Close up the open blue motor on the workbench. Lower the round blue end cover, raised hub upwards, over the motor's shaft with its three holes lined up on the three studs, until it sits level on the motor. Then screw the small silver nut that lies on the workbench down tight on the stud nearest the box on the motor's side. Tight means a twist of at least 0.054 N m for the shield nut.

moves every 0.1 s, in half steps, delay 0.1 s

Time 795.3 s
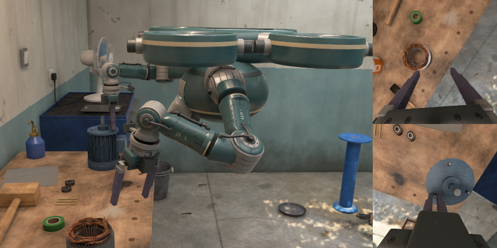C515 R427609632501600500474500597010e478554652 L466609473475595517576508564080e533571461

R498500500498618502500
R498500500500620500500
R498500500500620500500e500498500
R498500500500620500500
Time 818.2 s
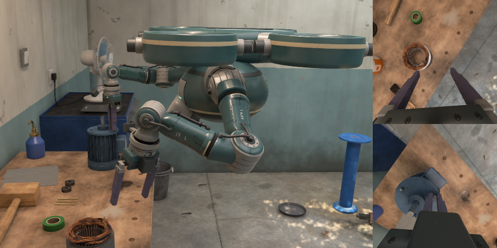C515 R427610631500600500568500427010e478558651 L466609473475595517576508564080e533571461

R500500500500382500500
R500498500500378500500
R500500500500380500500
R500500500500380500500
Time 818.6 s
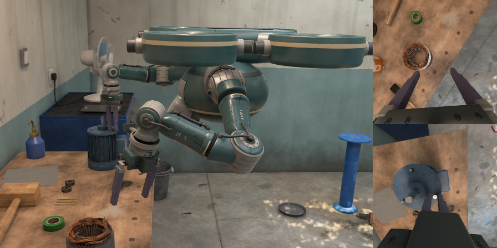C515 R427610631500600500600500491015e478556652 L466609473475595517576508564080e533571461

R500500500500380500500
R500500500500382500500
R500500500500382500500e503492504
R500500500500382500500
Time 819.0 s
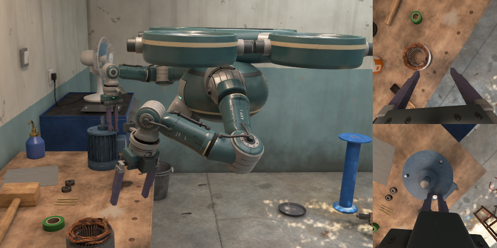C515 R427610631500600500573500568015e478556652 L466609473475595517576508564080e533571461

R500500500500382500500
R500500500500380500500
R498500500500380500500
R500500500500380500500
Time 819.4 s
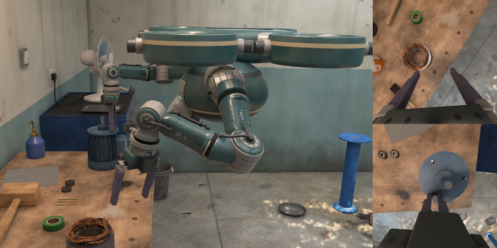C515 R427610631500600500499500600015e478555652 L466609473475595517576508564080e533571461

R500500500500380500500e503492504
R500500502500382500500
R500500500500382500500
R500500500500380500500
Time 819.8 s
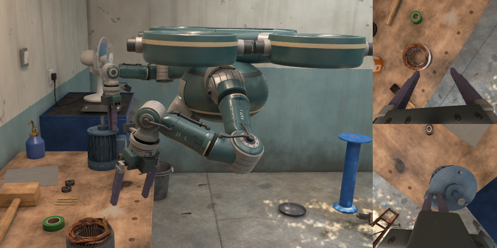C515 R427610632500600500426500567015e478553653 L466609473475595517576508564080e533571461

R500500500500380500500
R500500500500380500500
R500500500500382500500
R500500500500380500500e500490502
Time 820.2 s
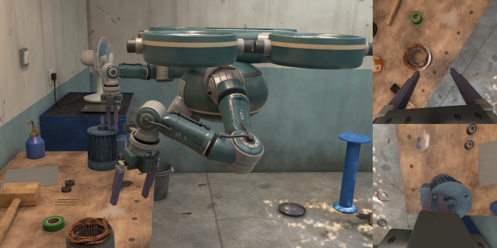C515 R427610632500600500400500490015e478553653 L466609473475595517576508564080e533571461

R500500500500380500500
R500500500500380500500
R500500500500380500500
R500500500498382500500
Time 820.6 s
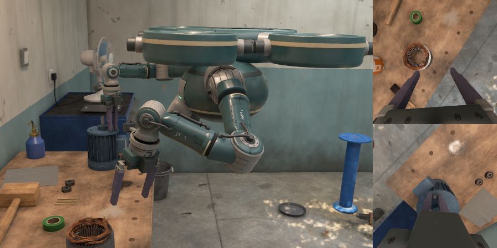C515 R427610632500600500441501419015e478552653 L466609473475595517576508564080e533571461

R500500500498380500500
R500500500500388500500
R500500500500426500500
hold
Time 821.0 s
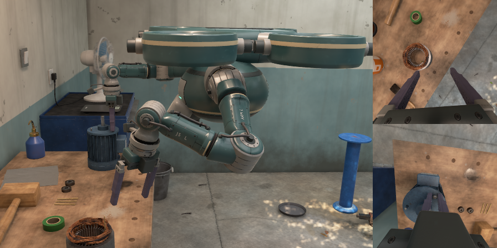C515 R427610632500600500518500402015e478552653 L466609473475595517576508564080e533571461

hold
hold
R500500500500510500485
R500500500500524500500
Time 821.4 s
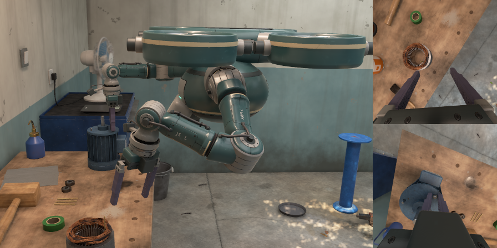C515 R427610632500600500531500405015e478552653 L466609473475595517576508564080e533571461

R500500500500560500500
R500500500500594500500e500494502
R500500500500614500500
R500500500500618500500
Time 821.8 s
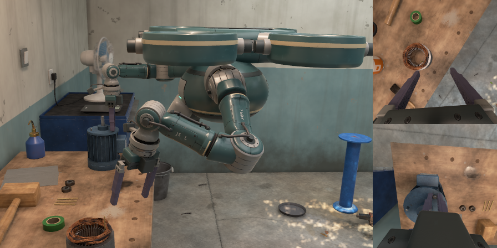C515 R427610631500600500493500400010e478552653 L466609473475595517576508564080e533571461

R500500500500620500500
R500500500502620500500
R500500500500620500500
R500500500500620500500
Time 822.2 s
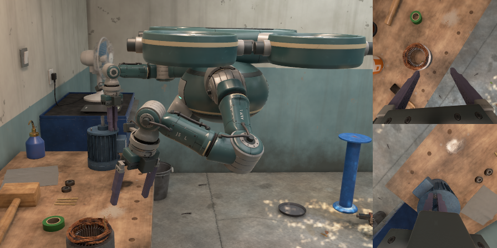C515 R427610632500600500422500438010e478552653 L466609473475595517576508564080e533571461

R500500500500618500500
R500500500500620498500
R500500500500620500500e498500498
R498500500500620500500
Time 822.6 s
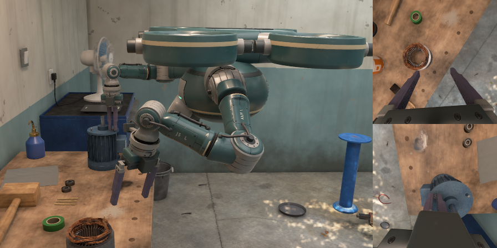C515 R427610632500600500401500516010e478553653 L466609473475595517576508564080e533571461

R498500500500620500500
R498500500500618500500
R498500500500620500500
R498500500500620500500e500500500
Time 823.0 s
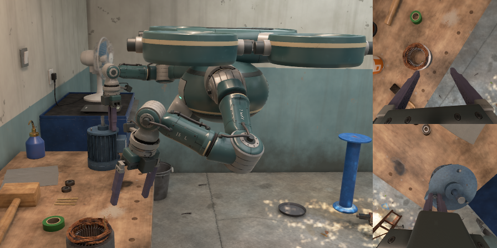C515 R427610632500600500445500584010e478554652 L466609473475595517576508564080e533571461

R498500500500622500500
R498500500500620502500
R498500500500620502500
R498500500500618500500
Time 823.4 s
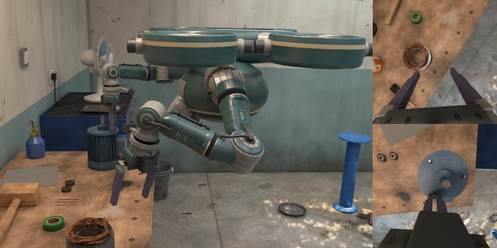C515 R427610631500600500526500597010e478555652 L466609473475595517576508564080e533571461

R498500500500618500500
R498500500500620500500
R498500500500620502500e502500502
R498500500500620502500
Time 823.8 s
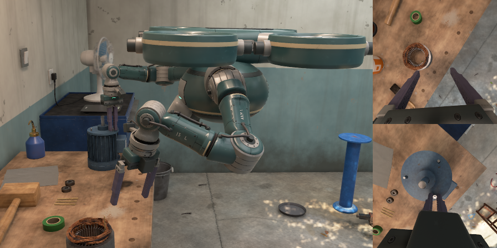C515 R427610631500600500589499546010e478556652 L466609473475595517576508564080e533571461

R498500500500620500500
R498500500500620500500
R498500500500618500500
R500500500500612502500
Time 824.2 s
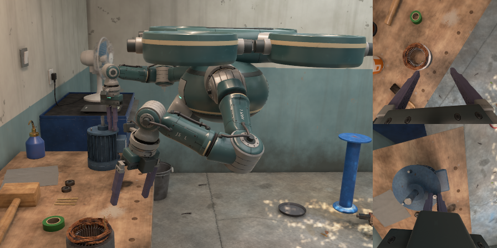C515 R427610631501600500594499465010e478557651 L466609473475595517576508564080e533571461

R500500500500572502500
R500500500500532500500
hold
hold
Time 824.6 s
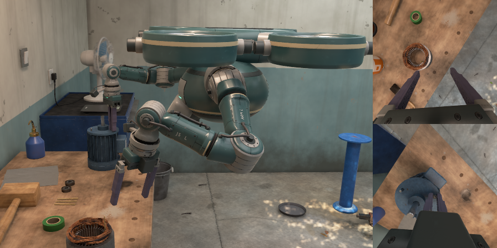C515 R427610631500600500563500422010e478558651 L466609473475595517576508564080e533571461

R500500500500490500510
R500500500500476500505
R500500500500440500500e501490504
R500500500500404500500
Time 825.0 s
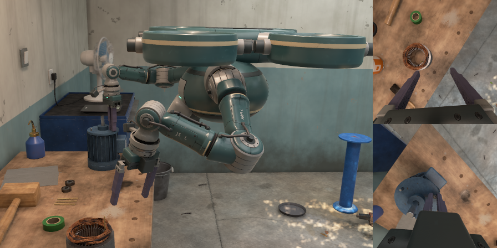C515 R427610631500600500568500427010e478558651 L466609473475595517576508564080e533571461

R500500500500384500500
R500500500500382500500
R500500500500380500500
R500500500500380500500
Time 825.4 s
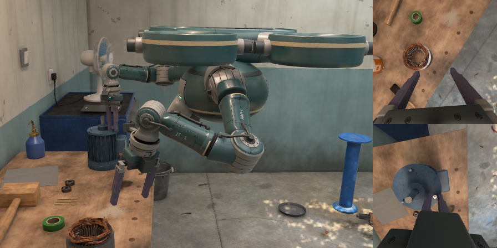C515 R427610631500600500600500491015e478556652 L466609473475595517576508564080e533571461

R500500500500380500500
R500500500500382500500
R500500500500380500500
R500500500500380500500e498490502
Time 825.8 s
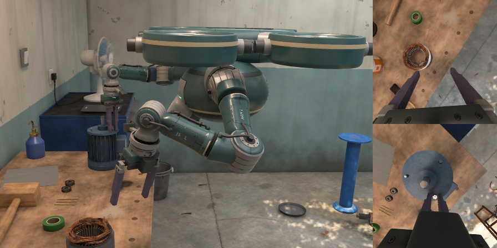C515 R427610631500600500574500567015e478556652 L466609473475595517576508564080e533571461

R500500500500382500500
R500500500500382500500
R500500500500382500500
R500500500500380500500
